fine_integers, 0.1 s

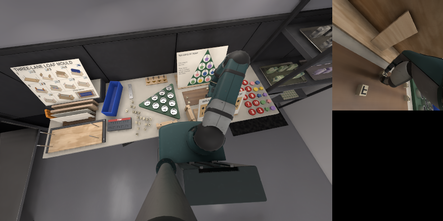R 442 -199 32, 4 22 -98, -98 19 0, 5, tips 16 32 124, 16 61 125, 6 44 74. Base. Head -3 68. Camera -3 170 893, 37 -2 -93, -5 -100 0
44186,-19940,3156,-18855,22856,2122,520,1560,3232,12407,1575,6112,12522,579,4391,7430,0,0,0,-462,11872

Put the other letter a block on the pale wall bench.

44182,-19943,3155,-18869,22857,2120,72,1460,3532,12407,1575,5712,12522,566,4391,7360,-4,3,3,-469,11865
